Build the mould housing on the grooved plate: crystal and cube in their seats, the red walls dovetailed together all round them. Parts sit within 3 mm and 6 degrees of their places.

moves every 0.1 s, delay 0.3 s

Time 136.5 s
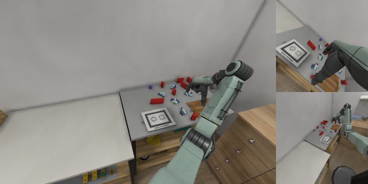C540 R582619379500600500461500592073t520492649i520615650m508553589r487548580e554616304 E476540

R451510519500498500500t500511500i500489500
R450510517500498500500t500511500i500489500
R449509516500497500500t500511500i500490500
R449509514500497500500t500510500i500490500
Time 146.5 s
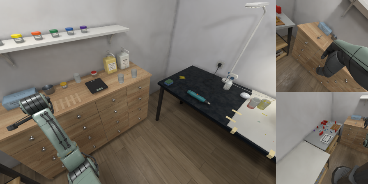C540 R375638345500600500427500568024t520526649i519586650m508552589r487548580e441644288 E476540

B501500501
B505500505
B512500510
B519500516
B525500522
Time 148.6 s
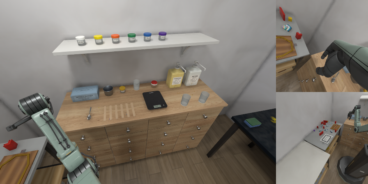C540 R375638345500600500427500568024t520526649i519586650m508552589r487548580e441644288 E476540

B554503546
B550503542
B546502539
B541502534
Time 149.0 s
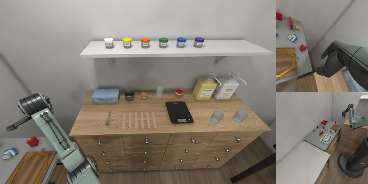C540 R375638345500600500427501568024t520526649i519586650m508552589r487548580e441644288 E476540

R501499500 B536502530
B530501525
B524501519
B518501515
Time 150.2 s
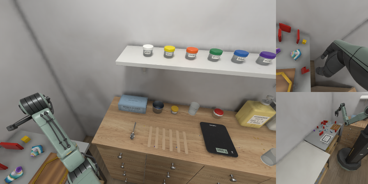C540 R375638345500600500427500568024t520526649i519586650m508552589r487548580e441644288 E476540

hold
hold
hold
B500500500 E504500
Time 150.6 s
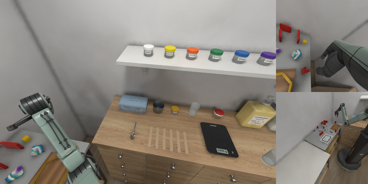C540 R375638345500600500427500568024t520526649i520586650m508552589r487548580e441644288 E476540

E521501
E548503
E581505
E611508
E634509
E649510
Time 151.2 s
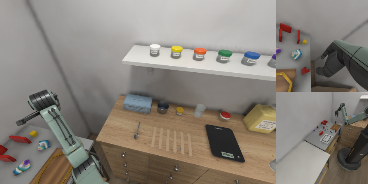C540 R385638355500600500432500574024t520526649i519586650m508552589r487548580e446644292 E481540

E655510
E650510
E635509
E611507
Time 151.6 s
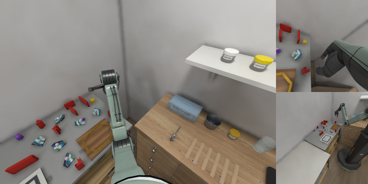C542 R465637394500600500479500598024t520526649i519586650m508552589r487548580e486643309 E512542

E580505
E546503
hold
hold
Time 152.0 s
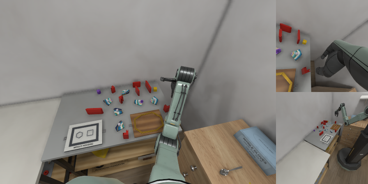C545 R566636382500600500539500592024t520526649i519586650m508552589r487548580e534643300 E547544

hold
hold
hold
hold
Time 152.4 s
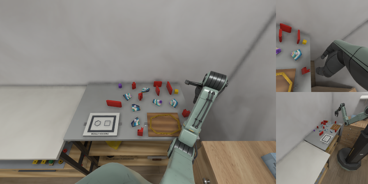C545 R589636369500600500553500585024t520526649i519586650m508552589r487548580e545642293 E556545

R488501506500497499500
R474503512500494497500
R463504517500491495500
R457505521501489495500
R454505523501488495500
R453505522501488494500
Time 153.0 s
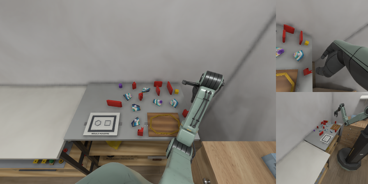C545 R584637371502600500550499587024t520526649i519586650m508552589r487548580e542643294 E556545

R452505523501487494500
R452506523501487495500
R453506523501488495500
R453506522501488495500
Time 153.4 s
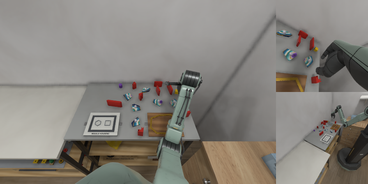C545 R565639381511599502533495594024t520526649i519586650m508552589r487548580e531646296 E556545

R453506522501488494500
R452506523501488494500
R452505523501488495500
R453506522501487495500
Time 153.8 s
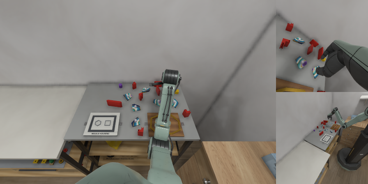C545 R544641392518598505514492599024t520526649i519586650m508552589r487548580e521646299 E556545

R453506522501487495500
R453506522501488495500
R453506522502488495500
R453507522502488495500
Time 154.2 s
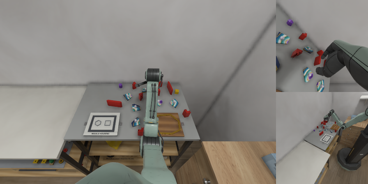C545 R524644403526596509495492600024t520526649i519586650m508552589r487548580e511645301 E556545

R454507523501488495500
R454507523501487495500
R454507522501487495500
R454508521501488495500
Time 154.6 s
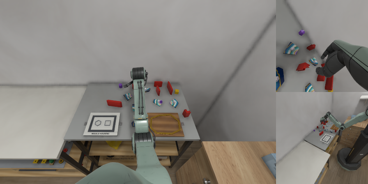C545 R503647413532593516476492597024t520526649i519586650m508552589r487548580e502642305 E556545

R454508522502488495500
R454508522502488495500
R454510522502488495500
R456511522501488495500
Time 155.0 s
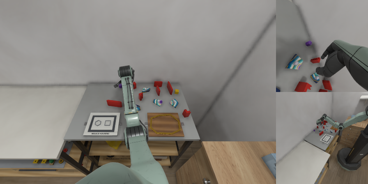C545 R483650424536590522458495591024t520526649i519586650m508552589r487548580e493636310 E556545

R461512519501489496500
R468512516501491497500
R479512511501493498500
R489510506501496499500
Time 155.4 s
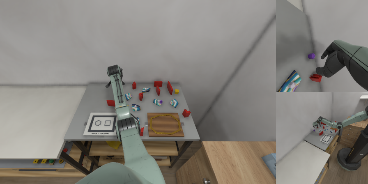C545 R463655434540587530442499581024t520526649i519586650m508552589r487548580e484627315 E556545

R497506503
hold
hold
hold
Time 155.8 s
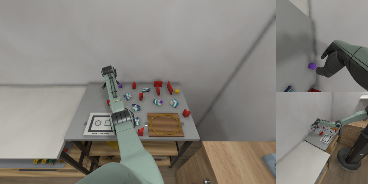C545 R453660440540585534434501575024t520526649i519586650m508552589r487548580e479619319 E556545

R500500500
hold
R503506502500499500500
R508517507
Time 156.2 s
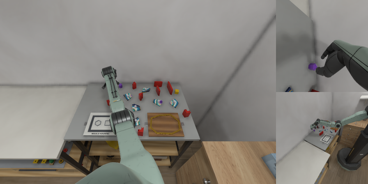C545 R453660440540585535434500575024t520526649i519586650m508552589r487548580e479619319 E556545

R513526511501498500500
R514529513
R512525512500498501500t500504500i500497500
R509518509500498501500t500506500i501496500
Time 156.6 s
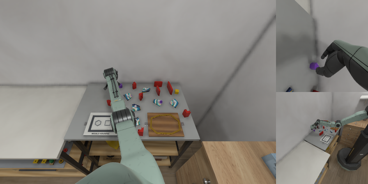C545 R455665442540585535433500574024t520526649i519586650m508552589r487548580e480619320 E556545

R506511505
R502505501t500504500i500496500
R500501500t500504500i500496500
R500501500i500496500
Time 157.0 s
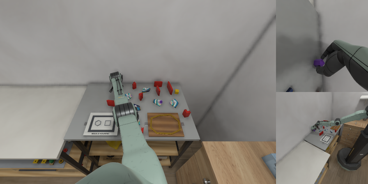C545 R460675446538585536431500572019t520530649i520583650m508552589r487548580e483612324 E556545

Rt500504500i501496500
Rt500502500i500498500
Rt501506498i501494498m500500498r500500497
Rt501511497i501489497m500500496r500500496
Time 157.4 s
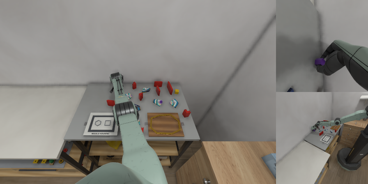C545 R460676447538585537431500572014t520533649i520580650m508552589r487548580e483611325 E556545

R500493499t501512497i501488497
R500481499m500500496r500500496
R499474495500499500500t501512497m500500496
R497473490500497500500m500500496r500500497
